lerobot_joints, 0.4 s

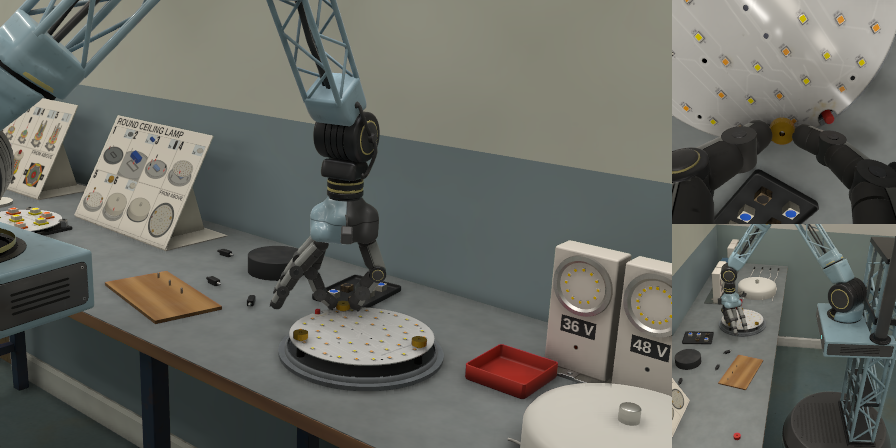R joints 40 38 25 115 -29 32 -121, 616 -196 60, 1 0 -100, -59 81 0, 17, tips 0 -23 176, 30 108 169, 0 18 177, -30 108 170. Torso joints 449. Camera -480 -1001 570, 77 58 -27, 61 -80 2
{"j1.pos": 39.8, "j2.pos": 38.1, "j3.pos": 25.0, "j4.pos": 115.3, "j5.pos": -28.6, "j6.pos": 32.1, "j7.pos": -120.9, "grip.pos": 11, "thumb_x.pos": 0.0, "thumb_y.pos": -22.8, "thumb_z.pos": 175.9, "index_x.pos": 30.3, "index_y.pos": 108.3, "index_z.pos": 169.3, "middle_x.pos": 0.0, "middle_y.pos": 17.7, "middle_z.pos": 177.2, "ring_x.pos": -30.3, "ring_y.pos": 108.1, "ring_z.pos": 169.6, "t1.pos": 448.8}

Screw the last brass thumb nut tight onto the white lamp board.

{"j1.pos": 28.6, "j2.pos": 36.0, "j3.pos": 11.2, "j4.pos": 115.3, "j5.pos": -12.6, "j6.pos": 29.6, "j7.pos": -83.9, "grip.pos": 1, "thumb_x.pos": 0.0, "thumb_y.pos": -9.7, "thumb_z.pos": 171.7, "index_x.pos": 30.3, "index_y.pos": 99.2, "index_z.pos": 174.9, "middle_x.pos": 0.0, "middle_y.pos": 3.2, "middle_z.pos": 171.7, "ring_x.pos": -30.3, "ring_y.pos": 97.9, "ring_z.pos": 174.9, "t1.pos": 448.8}
